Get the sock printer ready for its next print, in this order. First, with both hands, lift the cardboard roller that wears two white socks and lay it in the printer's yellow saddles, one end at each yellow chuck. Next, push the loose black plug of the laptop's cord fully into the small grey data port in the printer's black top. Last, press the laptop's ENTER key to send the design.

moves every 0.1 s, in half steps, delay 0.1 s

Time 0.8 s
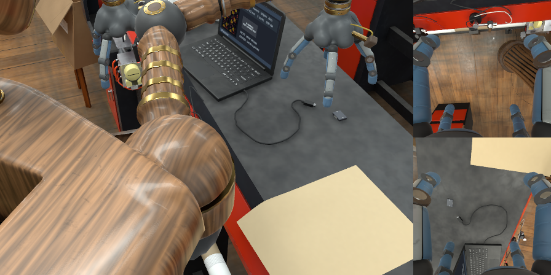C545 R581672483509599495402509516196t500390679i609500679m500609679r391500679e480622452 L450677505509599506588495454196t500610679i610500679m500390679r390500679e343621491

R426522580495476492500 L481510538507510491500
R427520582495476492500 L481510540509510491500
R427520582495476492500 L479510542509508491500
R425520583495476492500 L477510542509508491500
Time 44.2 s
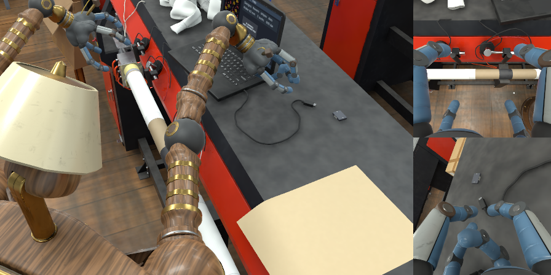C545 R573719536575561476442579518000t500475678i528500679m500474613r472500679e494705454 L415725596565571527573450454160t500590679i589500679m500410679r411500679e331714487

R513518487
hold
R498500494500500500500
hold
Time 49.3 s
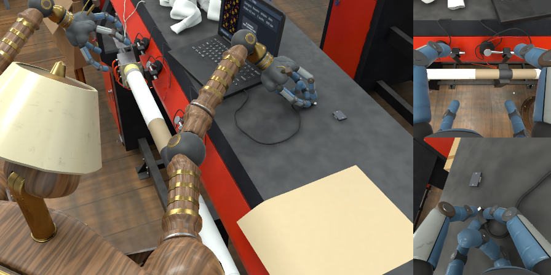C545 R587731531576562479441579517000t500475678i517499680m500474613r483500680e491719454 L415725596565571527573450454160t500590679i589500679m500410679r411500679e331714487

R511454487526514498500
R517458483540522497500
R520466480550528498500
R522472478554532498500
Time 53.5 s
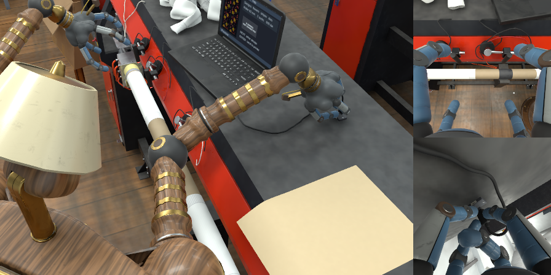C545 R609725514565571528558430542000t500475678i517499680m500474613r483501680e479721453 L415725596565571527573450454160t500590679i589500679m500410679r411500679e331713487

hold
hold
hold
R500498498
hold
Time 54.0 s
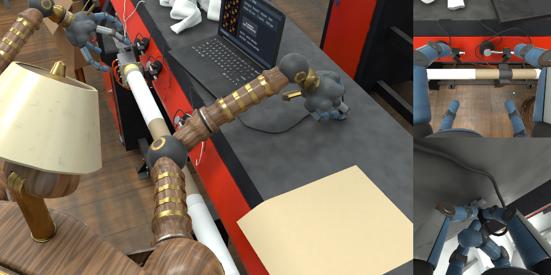C545 R609725514565571528558430542000t500475678i517499680m500474613r483501680e479721453 L415725596565571527573450454160t500590679i589500679m500410679r411500679e331713487

hold
R502500496
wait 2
R502500496
R502504496
R502506496
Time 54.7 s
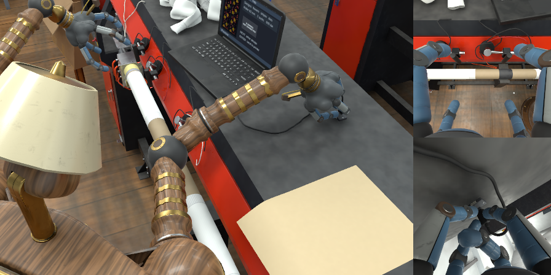C545 R609726514565571528558430542000t500475678i517499680m500474613r483501680e479721453 L415725596565571527573450454160t500590679i589500679m500410679r411500679e331713487

R502506496
R502506496
R502508496
R502508496
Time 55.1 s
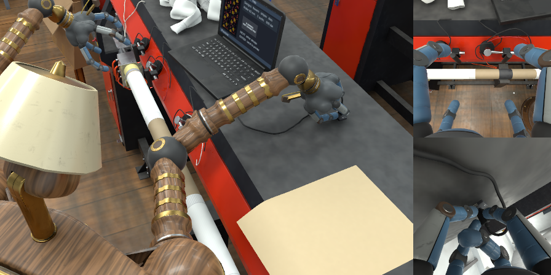C545 R609727514565570528558430542000t500475678i517499680m500474613r483501680e479722453 L415725596565571527573450454160t500590679i589500679m500410679r411500679e331713487

R502506496
R502506496
R502508498
R502508498
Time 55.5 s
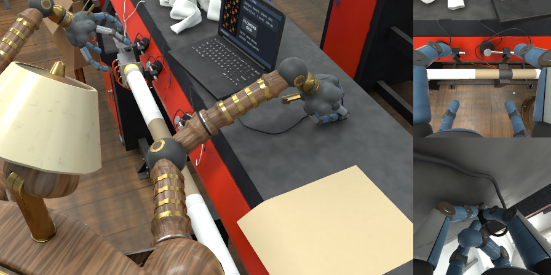C545 R609729514565570528558430541000t500475678i516500679m500474613r483502680e478723453 L415725596565571527573450454160t500590679i589500679m500410679r411500679e331713487

hold
hold
hold
Ri505500500r495500500
hold
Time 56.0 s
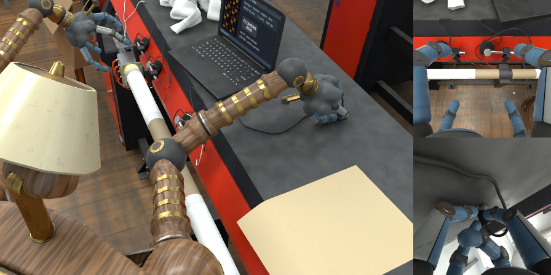C545 R609729514565570528558430541000t500475678i516501679m500474613r483503680e478723453 L415725596565571527573450454160t500590679i589500679m500410679r411500679e331714487

Ri505500500r495500500
Ri505500500r495500500
Rt500499501i505500500r495500500
Ri505500500r495500500
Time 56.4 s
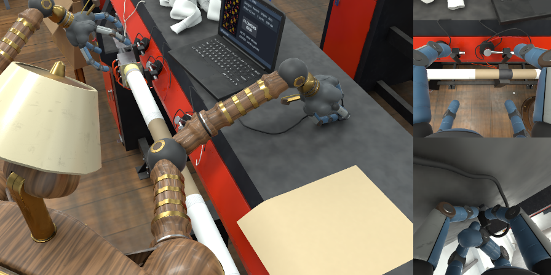C545 R609729514565571528558430542000t500476678i520501678m500474613r477503680e478723453 L415725596565571527573450454160t500590679i589500679m500410679r411500679e331713487

Rt500500502i505500500r494500501
Ri506500500r494500501
Rt500499501i507500501r495500501
Rt500498500i508499502
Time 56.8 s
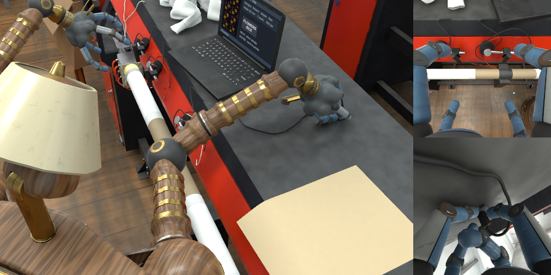C545 R609729514565571528558430542000t500477679i524502677m500474613r471503680e478723453 L415725596565571527573450454160t500590679i589500679m500410679r411500679e331713487

Rt500497499i508499502
Rt500497499
Rt500497498
hold
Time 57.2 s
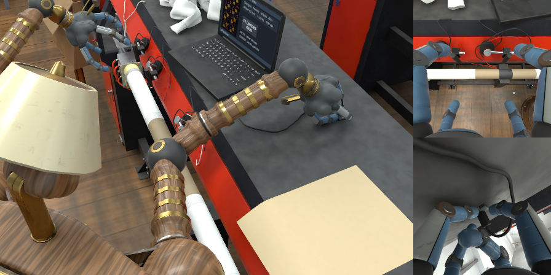C545 R609729514565571528558430542000t500476677i531501679m500474613r468503681e478723453 L415725596565571527573450454160t500590679i589500679m500410679r411500679e331713487

Rt500498501
R498498496t500500503
R489488493t500505503
R481476488t500506502
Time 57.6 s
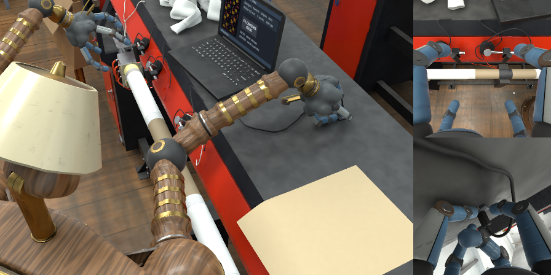C545 R609729514565571528558430541000t500476677i532501679m500474613r468503681e478723453 L415725596565571527573450454160t500590679i589500679m500410679r411500679e331713487

R468464483t500501501r499499499
R458456481t500497500r498498499e480488498
R447452492498496502500t500495500i502499500e476484496
R436456507497490506500r498499499
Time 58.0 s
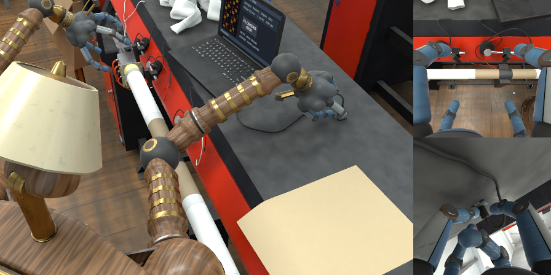C545 R602722512565570528558430542000t500478679i533501679m500474613r467502680e473721452 L415725596565571527573450454160t500590679i589500679m500410679r411500679e331714487

R426464530497482508500r499499499
R420472547495476510500
R418476553493474511500
R418476555493472513500
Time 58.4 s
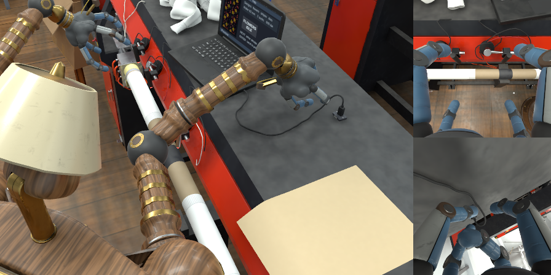C545 R585715519557575534555434551000t500475679i535500679m500474613r466500679e465713450 L415725596565571527573450454160t500590679i589500679m500410679r411500679e331714487

R418478557495472512500e498462498
R421480559495472512500
R423490563495470512500
R425498568495470512500
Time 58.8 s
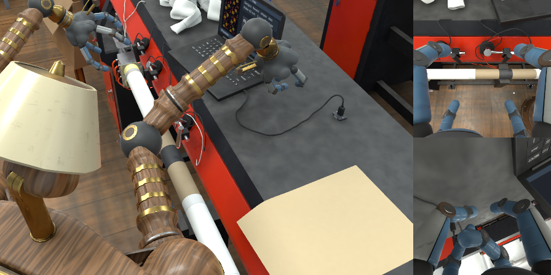C545 R566710532543581540549442565000t500475679i535500679m500474613r466500679e463704449 L415725596565571527573450454160t500590679i589500679m500410679r411500679e331713487

R430498574495470512500
R432502574493470513500
R436508570495472512500
R441518561497478512500e545488508
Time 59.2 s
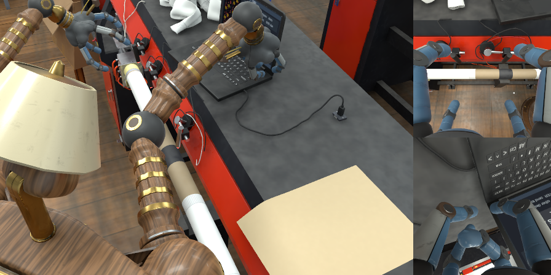C545 R549711549526586543537450578000t500475679i535500679m500474613r465500679e467695449 L415725596565571527573450454160t500590679i589500679m500410679r411500679e331713487

R456526546499486508500
R470532531502492504500
R481528518
R489522507
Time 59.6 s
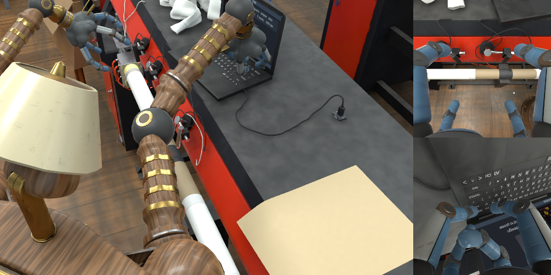C545 R538716561517589543531453583000t500475679i535500679m500474613r466500679e471694450 L415725596565571527573450454160t500590679i589500679m500410679r411500679e331714487

R496512500
hold
hold
hold
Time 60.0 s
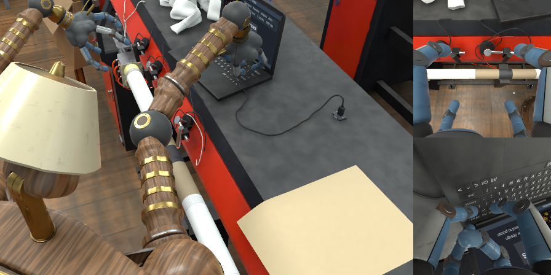C545 R536720562516588544530453583000t500475679i535500679m500474613r466500679e470696450 L415725596565571527573450454160t500590679i589500679m500410679r411500679e331714487

hold
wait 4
R501500494
R501504494
R502508496
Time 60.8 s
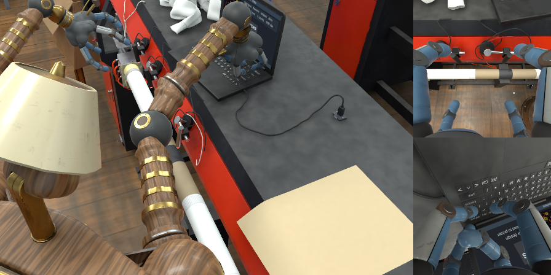C545 R537720562516588544531453583000t500475679i535500679m500474613r466500679e470696450 L415725596565571527573450454160t500590679i589500679m500410679r411500679e331714487

R502508496
R502508496498498500500
R502508496
R504508496
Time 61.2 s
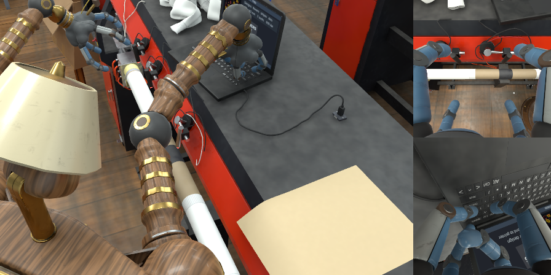C545 R537722562516588544530453583000t500475679i535500679m500474613r466500679e470697450 L415725596565571527573450454160t500590679i589500679m500410679r411500679e331714487

R502508496
R502506496
R502506496
R501506494
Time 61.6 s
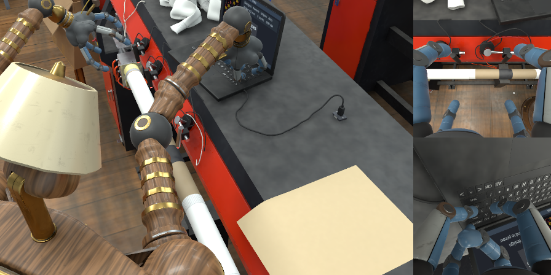C545 R537724562516589544530454583000t500475679i535500679m500474613r466500679e470698451 L415725596565571527573450454160t500590679i589500679m500410679r411500679e331714487

R501508494
R502508496
R502506496
R502506496
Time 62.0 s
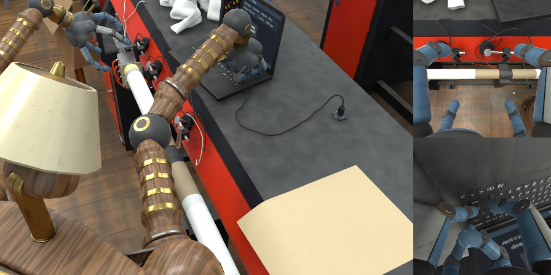C545 R537726562516589544530454583000t500476679i535500679m500474613r466500679e469699451 L415725596565571527573450454160t500590679i589500679m500410679r411500679e331714487

R502508496t500499500
R502498496t500497501
Rt500495502
Rt500494503
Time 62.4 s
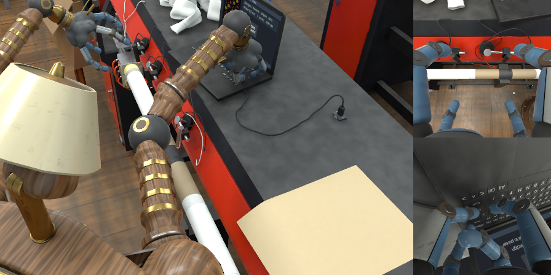C545 R536726562516589544530454583000t500478677i535500679m500474613r466500679e469700450 L415725596565571527573450454160t500590679i589500679m500410679r411500679e331714487

Rt500494503
R502500496
Rt500495502
R502500496t500496502
R502486496
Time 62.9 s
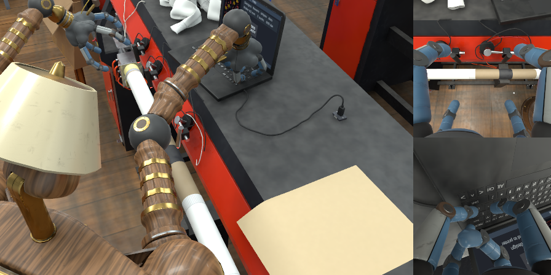C545 R537726562516589544530454583000t500476679i535500679m500474613r466500679e469699450 L415725596565571527573450454160t500590679i589500679m500410679r411500679e331714487

R502472496t500497502
R502476496t500501500
R501488494t500502499
Rt500502499
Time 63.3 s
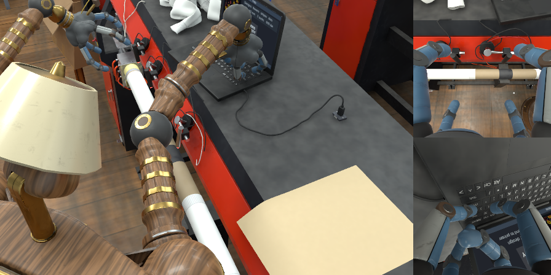C545 R537722562516589544530454583000t500473680i535500679m500474613r466500679e470697450 L415725596565571527573450454160t500590679i589500679m500410679r411500679e331714487

hold
R500496496t500495500i495500500m500510527r504500500
R496482494t500490500i501500500m500551562r499500500
R487462489t500485500i507500500m500557557r492500500
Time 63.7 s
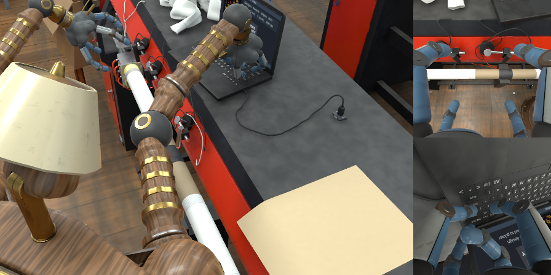C545 R536721562516589544530454583000t500472679i533500679m500478629r467500679e470697450 L415725596565571527573450454160t500590679i589500679m500410679r411500679e331714487

R474446478t500483500i514500500m500556533r486500500
R461438465t500483500i517500500m500542512r483500500
R450440456t500483500i518500500m500531505r482500500
R446446452t500483500i519500500m500525503r482500500
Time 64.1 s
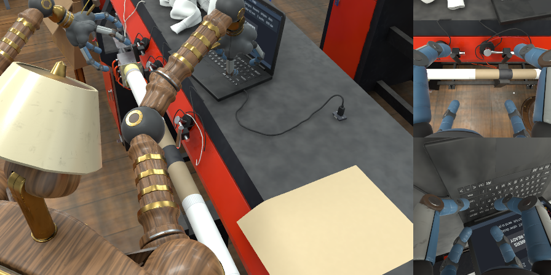C545 R530710557516588544530453583074t500450680i548500679m500544678r452500679e465692448 L415725596565571527573450454160t500590679i589500679m500410679r411500679e331714487

R446452450t500483500i519500500m500521501r482500500
R448456452m500514500r487500500e460492483
R457464459t500494499
R469474468
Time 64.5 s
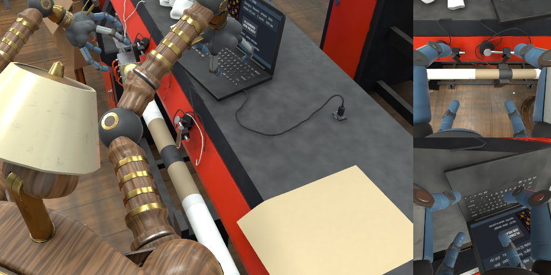C545 R517699548516588545530453583117t500432680i568500679m500568679r432500679e453688443 L415725596565571527573450454160t500590679i589500679m500410679r411500679e331713487

R486486481
R497496492
hold
hold
